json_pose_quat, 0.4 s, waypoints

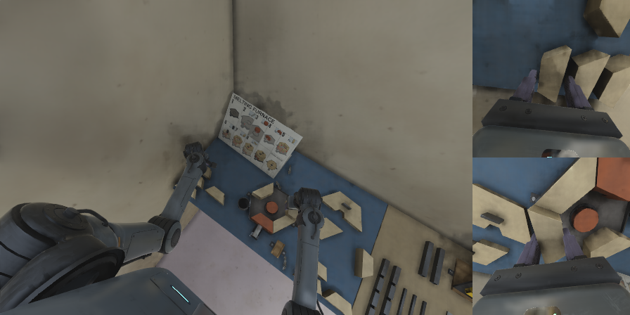R 473 -101 110, 0 0 -100, -50 87 0, 45. L 390 389 65, 0 0 -100, -100 3 0, 57. Base. Camera 209 35 973, 34 24 -91, 58 -81 0
{"right": {"position": [0.473, -0.101, 0.110], "rotation": [0.000, 0.259, -0.966, 0.002], "gripper": 0.045}, "left": {"position": [0.390, 0.389, 0.065], "rotation": [0.001, 0.696, -0.718, 0.000], "gripper": 0.057}, "base": [0.000, 0.000, 0.000]}

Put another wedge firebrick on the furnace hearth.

{"right": {"position": [0.473, -0.099, 0.082], "rotation": [-0.001, 0.258, -0.966, 0.002], "gripper": 0.033}, "left": {"position": [0.391, 0.389, 0.049], "gripper": 0.033}}
